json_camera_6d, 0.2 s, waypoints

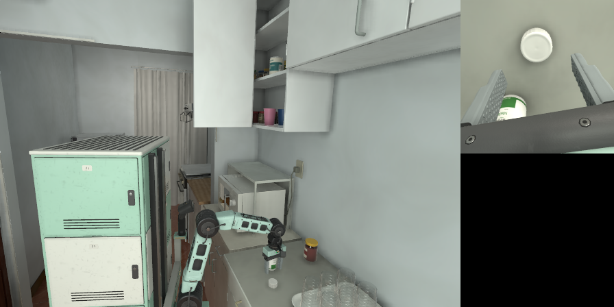R 218 582 1174, -3 99 17, -88 6 -46, 72. Camera 860, 2 -99 -17
{"arm": {"position": [0.218, 0.582, 1.174], "rotation": [0.467, 0.163, -0.869, -0.884, 0.056, -0.464], "gripper": 0.072}}

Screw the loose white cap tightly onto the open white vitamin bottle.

{"arm": {"position": [0.218, 0.588, 1.175], "rotation": [0.512, 0.159, -0.844, -0.859, 0.066, -0.508], "gripper": 0.072}}
